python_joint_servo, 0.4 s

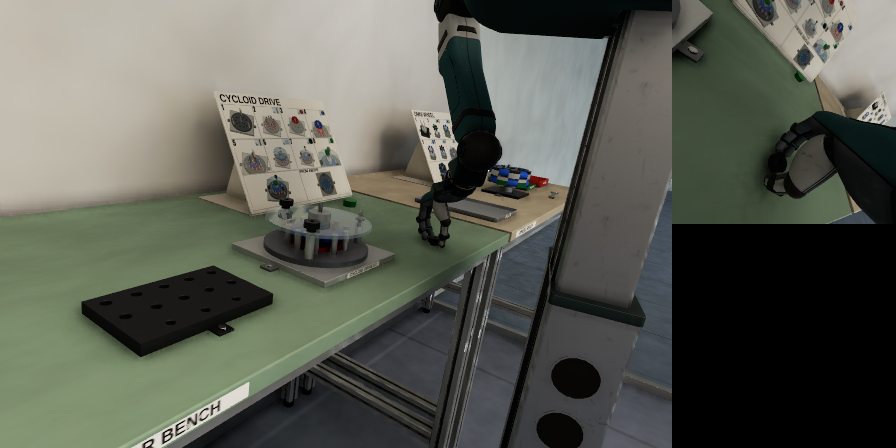R joints 57 103 122 -83 -16, 183 -178 17, -12 -13 -98, 72 -69 0, 37, tips 15 21 124, 24 72 125, 6 73 125. Torso joints 980. Base. Camera 16 809 297, 36 -89 -27, -91 -41 12
arm.servo_j([0.989, 1.791, 2.129, -1.443, -0.285])
arm.gripper.move(0.037)
arm.move_thumb(0.015, 0.021, 0.124)
arm.move_index(0.024, 0.072, 0.125)
arm.move_middle(0.006, 0.073, 0.125)
torso.move(0.980)
base.move(0.000, 0.000, 0.000)

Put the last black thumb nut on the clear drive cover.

arm.servo_j([0.990, 1.790, 2.129, -1.443, -0.286])
arm.gripper.move(0.024)
arm.move_thumb(0.015, 0.026, 0.124)
arm.move_index(0.024, 0.064, 0.125)
arm.move_middle(0.006, 0.066, 0.125)
